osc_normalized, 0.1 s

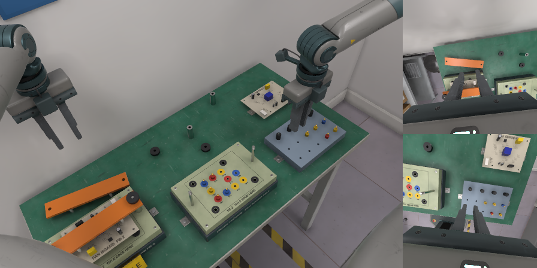R 468 -214 136, 0 1 -100, 7 -100 -1, 20. L 697 334 260, 0 0 -100, 6 -100 0, 35. Base. Camera 106 295 819, 56 -31 -77, -56 -83 -7

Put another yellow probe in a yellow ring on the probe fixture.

[0.000, -0.079, -0.102, 0.000, 0.000, 0.000, 0.68, 0.000, -0.002, 0.001, 0.000, 0.000, 0.000, 0.45, 0.000, 0.000, 0.000]
